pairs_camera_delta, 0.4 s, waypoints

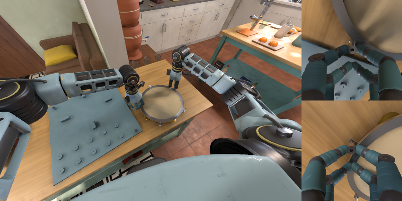R 145 -96 669, -1 58 81, -19 80 -57, 8, tips 19 -12 130, 19 12 131, -19 5 130, -19 -5 130. L -88 30 579, 0 58 81, 83 46 -33, 8, tips 19 13 129, 19 -11 130, -19 -4 130, -19 5 130. Base. Head -18 54. Camera 553, 0 -58 -82

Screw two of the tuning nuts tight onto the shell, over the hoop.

R: position x=+0 y=-2 z=+1 rotation rx=-0.1 ry=+3.3 rz=+4.8 grip=-8 thumb thumb_x=+0 thumb_y=+21 thumb_z=-10 index index_x=+0 index_y=-33 index_z=-21 middle middle_x=+0 middle_y=-28 middle_z=-20 ring ring_x=+0 ring_y=+28 ring_z=-20 | L: position x=-2 y=-1 z=+0 rotation rx=-0.1 ry=+4.6 rz=+6.4 grip=-8 thumb thumb_x=+0 thumb_y=-19 thumb_z=-9 index index_x=+2 index_y=+30 index_z=-18 middle middle_x=+0 middle_y=+30 middle_z=-21 ring ring_x=+0 ring_y=-29 ring_z=-21 | base forward=+0 left=+0 turn_left=+0.0
